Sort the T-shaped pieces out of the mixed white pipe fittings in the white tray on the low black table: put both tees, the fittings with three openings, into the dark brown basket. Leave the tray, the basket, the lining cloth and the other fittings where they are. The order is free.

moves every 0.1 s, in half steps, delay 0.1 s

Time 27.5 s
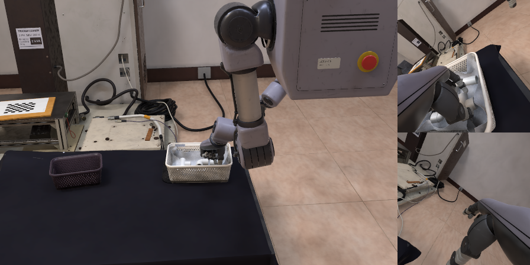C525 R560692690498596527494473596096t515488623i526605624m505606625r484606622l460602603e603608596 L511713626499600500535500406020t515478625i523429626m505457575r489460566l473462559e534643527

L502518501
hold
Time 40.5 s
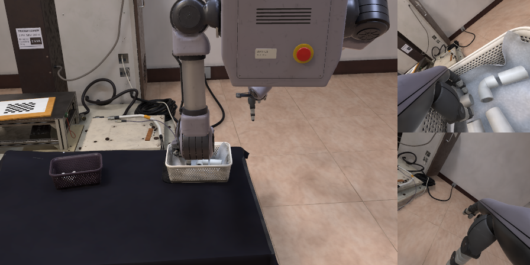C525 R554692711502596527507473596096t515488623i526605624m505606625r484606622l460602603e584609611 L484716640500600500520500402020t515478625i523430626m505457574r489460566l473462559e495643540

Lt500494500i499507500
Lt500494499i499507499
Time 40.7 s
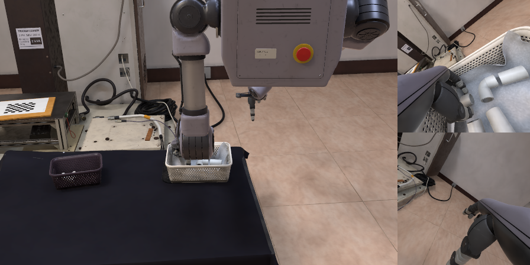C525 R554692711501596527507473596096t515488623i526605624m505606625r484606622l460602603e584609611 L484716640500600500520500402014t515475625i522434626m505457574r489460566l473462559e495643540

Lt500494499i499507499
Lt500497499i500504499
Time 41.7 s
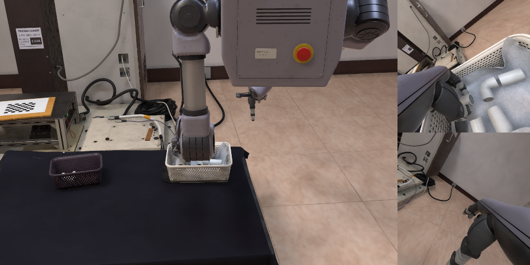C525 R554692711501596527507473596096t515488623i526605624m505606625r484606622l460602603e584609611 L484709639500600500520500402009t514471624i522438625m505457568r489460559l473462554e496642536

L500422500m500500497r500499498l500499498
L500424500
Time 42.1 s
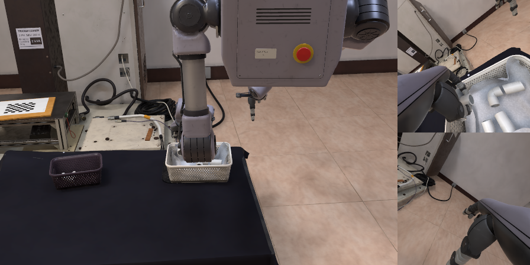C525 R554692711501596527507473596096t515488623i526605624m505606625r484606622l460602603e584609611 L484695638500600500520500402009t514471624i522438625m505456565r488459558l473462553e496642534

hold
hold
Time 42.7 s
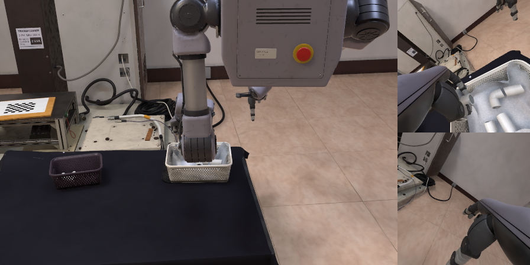C525 R554692711502596527507473596096t515488623i526605624m505606625r484606622l460602603e584609611 L484692638500600500520500402010t515471624i522438625m505455563r488457556l472460551e497642534

hold
L479498498500498500500
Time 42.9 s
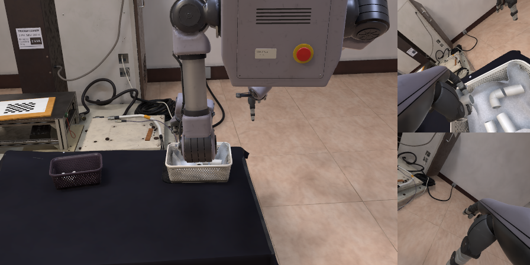C525 R554692711502596527507473596096t515488623i526605624m505606625r484606622l460602603e584609611 L484692638500600500520500402010t515471624i522438625m505455563r488457556l472460551e497642534

L455496495500494500500
L424494490500490500500
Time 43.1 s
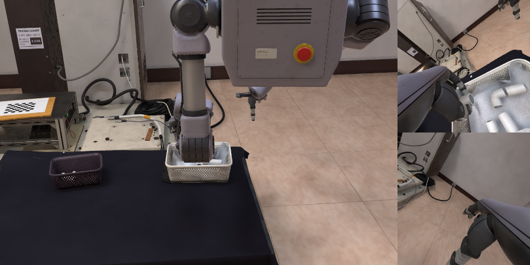C525 R555692711502596527507473596096t515488623i526605624m505606625r484606622l460602603e584609611 L481692638500600500521500402010t515471624i522438625m505455563r488457556l472460551e495642534

L406492487500488500500
L396492485500488500500
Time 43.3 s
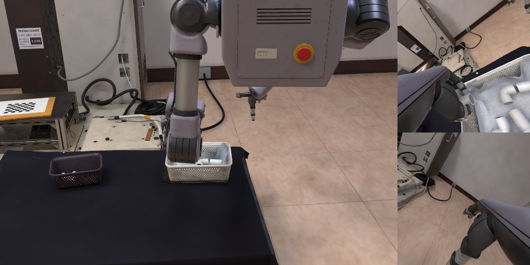C525 R555692711502596527507473596096t515488623i526605624m505606625r484606622l460602603e584609611 L473692637500600500525500403010t515471624i522438625m505455563r488457556l472460551e486641533

L396492485500488500500
L398492486500488500500
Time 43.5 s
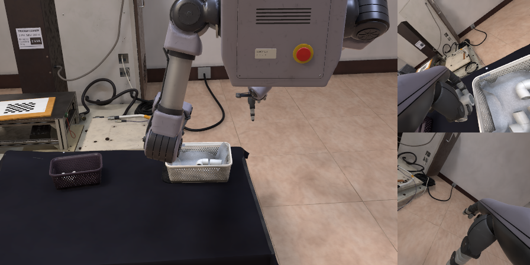C525 R554692711501596527507473596096t515488623i526605624m505606625r484606622l460602603e584609611 L461691635501600500529500404010t515471624i522438625m505455563r488457556l472460551e473639531

L398492486500486500500
L396492485499486502500
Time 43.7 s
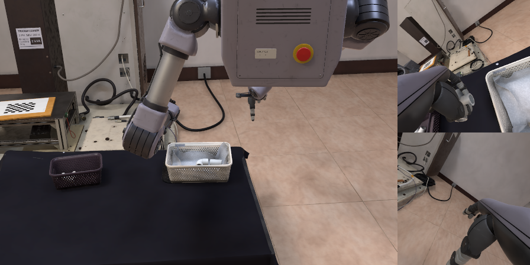C525 R554692711502596527507473596096t515488623i526605624m505606625r484606622l460602603e584609611 L450690634501600500534499406010t515471624i522438625m505455563r488457556l472460551e459634530

L396494485499488502500
L398494486502488501500
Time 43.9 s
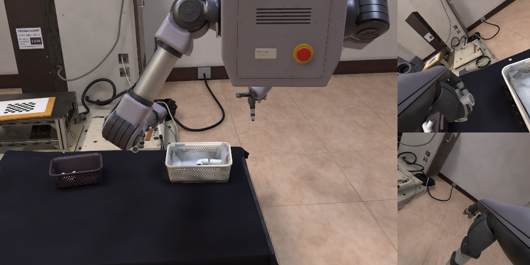C525 R554692711501596527507473596096t515488623i526605624m505606625r484606622l460602603e584609611 L438689632500600500539499408010t515471624i522438625m505455563r488457556l472460551e446626529

L398492486502486501500
L397492488499486502500
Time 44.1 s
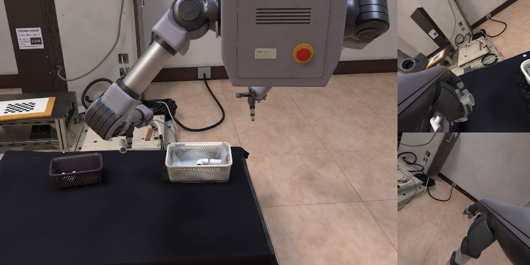C525 R554692711501596527507473596096t515488623i526605624m505606625r484606622l460602603e584609611 L427688631501600500543500410010t515471624i522438625m505455563r488457556l472460551e436618530

L399496489499488502500
L398504486500488500500
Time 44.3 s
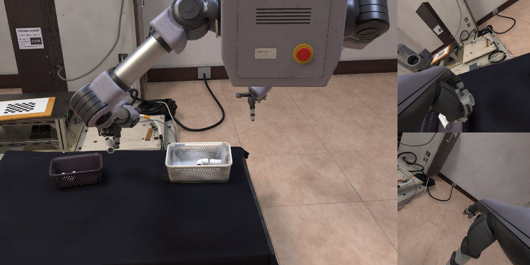C525 R554692711501596527507473596096t515488623i526605624m505606625r484606622l460602603e584609611 L416687630500600500547500412010t515471624i522438625m505455563r488457556l472460551e428610531

L399516484500488500500
L414542488499488502500
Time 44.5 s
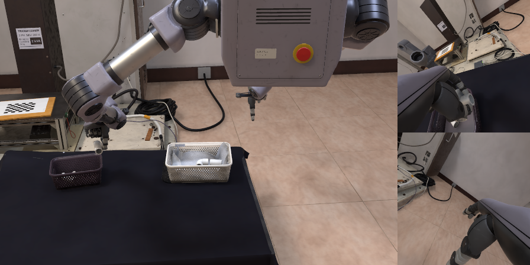C525 R554692711501596527507472596096t515488623i526605624m505606625r484606622l460602603e584609611 L404688628501600500551499414010t515471624i522438625m505455563r488457556l472460551e422603534

L439568491499492502500
L470588495502496501500
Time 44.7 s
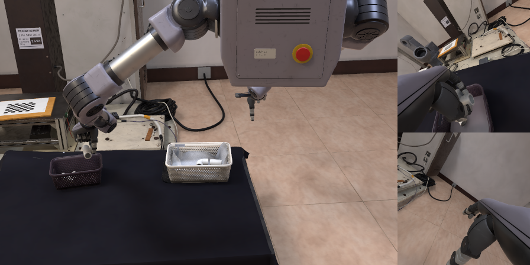C525 R554692711501596527507473596096t515488623i526605624m505606625r484606622l460602603e584609611 L394696627500600499555499417010t515471624i522438625m505455563r488457556l472460551e426609536

L494592500502498501500
L504580501
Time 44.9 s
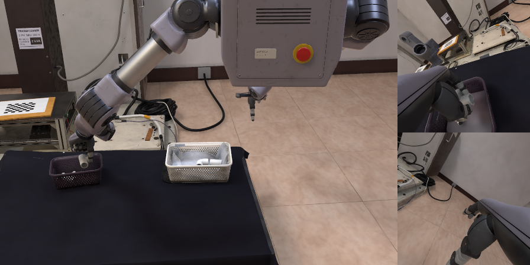C525 R554692711502596527507472596096t515488623i526605624m505606625r484606622l460602603e584609611 L392703626501600500556500417010t515471624i522438625m505455563r488457556l472460551e429614538

L504564501
L502544501
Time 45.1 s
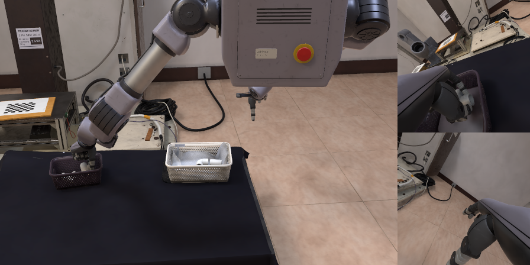C525 R555692711502596527507472596096t515488623i526605624m505606625r484606622l460602603e584609611 L393711626501600500556500417010t515471624i522438625m505455563r488457556l472460551e435621542

L502530501
L502516501
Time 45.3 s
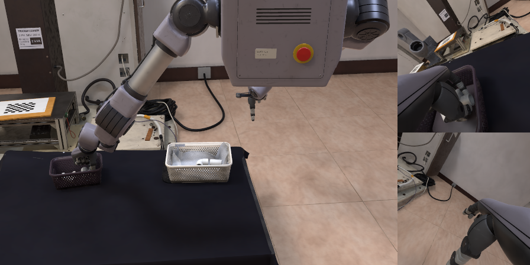C525 R554692711502596527507472596096t515488623i526605624m505606625r484606622l460602603e584609611 L393716627500600500556500417010t515471624i522438625m505455563r488457556l472460551e440625546

hold
hold
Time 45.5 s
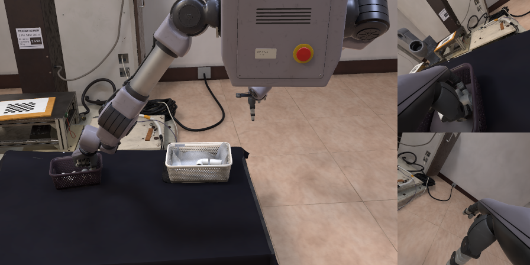C525 R554692711502596527507473596096t515488623i526605624m505606625r484606622l460602603e584609611 L393717627500600500556500417010t515471624i522438625m505455563r488457556l472460551e440626546

hold
Lt501493498i499507498
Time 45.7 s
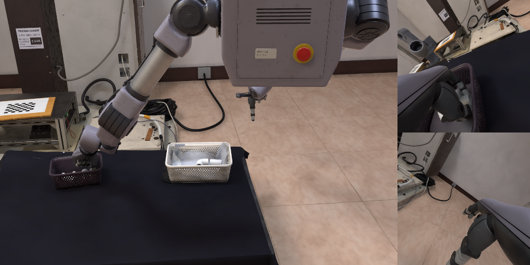C525 R554692711502596527507473596096t515488623i526605624m505606625r484606622l460602603e584609611 L393717627500600500556500417010t515471624i522438625m505455563r488457556l472460551e441626546

L500502500t500501500i500501500
Li500499500
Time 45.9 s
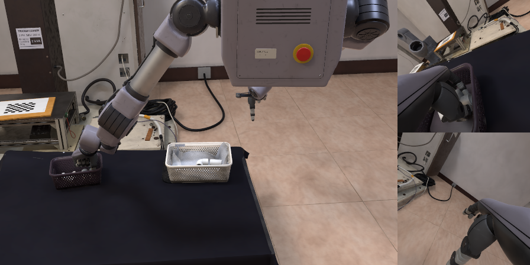C525 R554692711501596527507473596096t515488623i526605624m505606625r484606622l460602603e584609611 L393717627500600500556500417012t515473624i522437626m505455563r488457556l472460551e441626546

L500498500
L500496500t501500500i500499500
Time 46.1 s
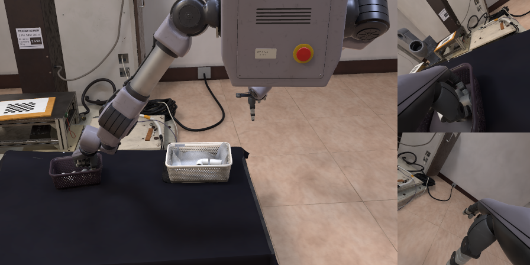C525 R554692711502596527507473596096t515488623i526605624m505606625r484606622l460602603e584609611 L393717627500600500556500417013t514474624i522436626m505455563r488457556l472460551e441626546

L500494500t500501500i500499500
L500486500t500505500i500495500m500500501
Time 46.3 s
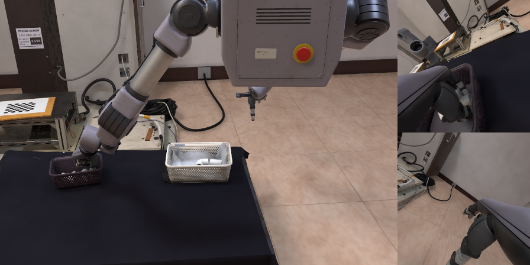C525 R554692711501596527507473596096t515488623i526605624m505606625r484606622l460602603e584609611 L393717627500600500556500417014t515474624i522435626m505455563r488457556l472460551e440626546

L500476500t500507500i501492500m500501505r500502505l500501504
L500462500m500501506r500503506
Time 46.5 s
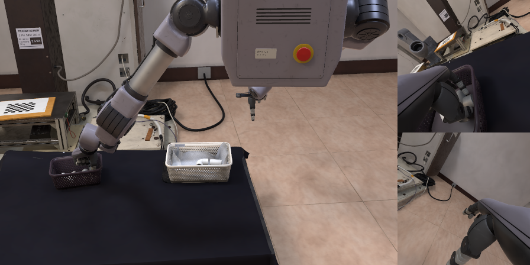C525 R555692711502596527507473596096t515488623i526605624m505606625r484606622l460602603e584609611 L393714627500600500556500417020t515478624i522431626m505455564r488458557l472460552e439624544

L498444499m500500506r500502506l500501505
L498428499m500500506r500500505l500501504
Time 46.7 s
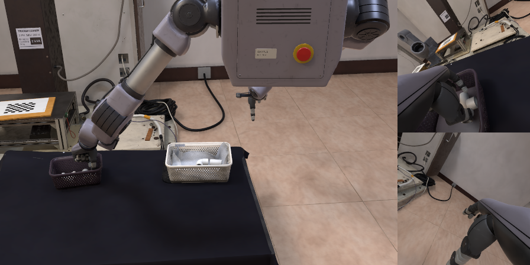C525 R555692711501596527507473596096t515488623i526605624m505606625r484606622l460602603e584609611 L393710627500600500556500417023t515480624i523428626m505456568r489460561l473461555e437622542

L502414501m500501505r500500504l500501504
L518412505
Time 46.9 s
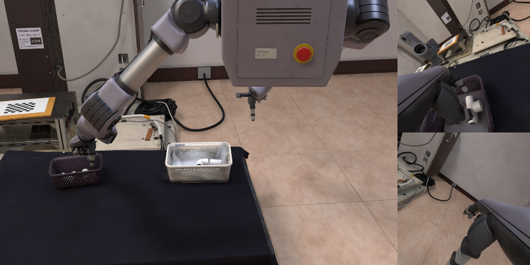C525 R554692711501596527507473596096t515488623i526605624m505606625r484606622l460602603e584609611 L393701627500600500556500417024t515481624i523427626m505456572r489460564l473462558e432617539

L538414508l500501501
L560428511m500500501
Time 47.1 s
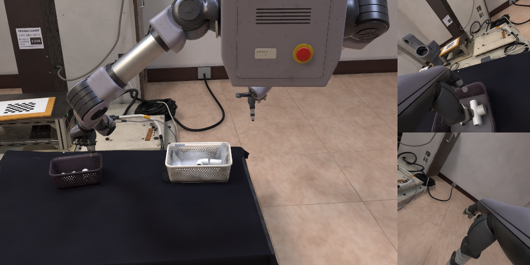C525 R554692711501596527507473596096t515488623i526605624m505606625r484606622l460602603e584609611 L395692627500600500556500417024t515481624i523427626m505457573r489460566l473462559e425607536

L576442514
L582456515
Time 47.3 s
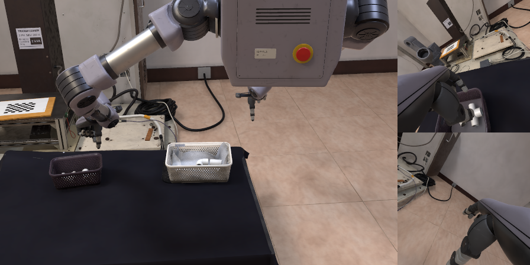C525 R554692711501596527507473596096t515488623i526605624m505606625r484606622l460602603e584609611 L402684628500600500556501417024t515481624i523427626m505457574r489460566l473463559e419598535

L584464515
L568476512
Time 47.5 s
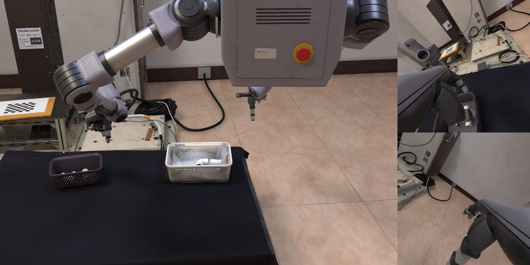C525 R554692711502596527507473596096t515488623i526605624m505606625r484606622l460602603e584609611 L414679630500600500556501417024t515481624i523427626m505457574r489460566l473463559e418597535

L547486507
L522494504
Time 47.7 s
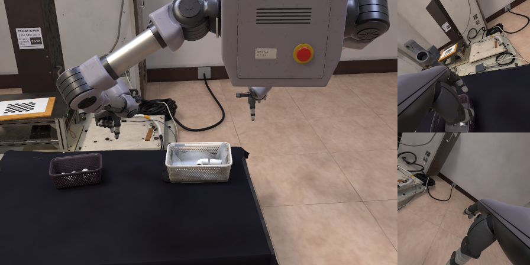C525 R555692711502596527507473596096t515488623i526605624m505606625r484606622l460602603e584609611 L419677631500600500556500417024t515481624i523427626m505457574r489460566l473463559e419598534

L506498502
hold
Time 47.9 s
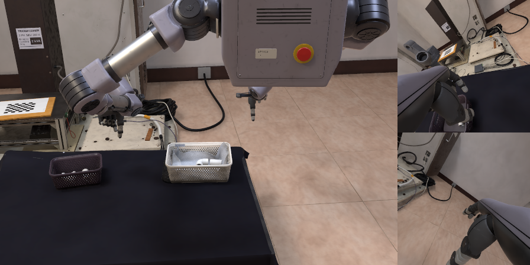C525 R555692711502596527507473596096t515488623i526605624m505606625r484606622l460602603e584609611 L420677631500600500556500417024t515481624i523427626m505457574r489460566l473463559e421601534

hold
L500500500
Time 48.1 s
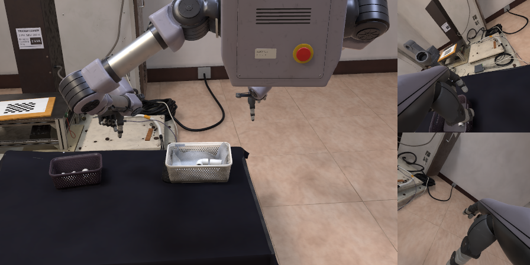C525 R554692711501596527507473596096t515488623i526605624m505606625r484606622l460602603e584609611 L420677631500600500556500417024t515481624i523427626m505457574r489460566l473463559e421601534

hold
hold
